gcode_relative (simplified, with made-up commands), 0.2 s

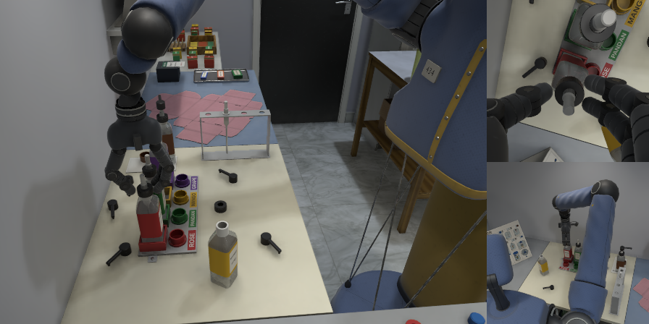R 890 -35 194, 2 0 -100, -99 -11 -2, 37, tips 0 -30 176, 15 29 178, -15 29 178. Base. Camera 848 684 710, -22 -80 -55, -96 26 0

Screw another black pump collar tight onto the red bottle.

G91 G1 X0.0 Y0.2 Z0.2 A0.0 B0.1 C23.7 S36.7
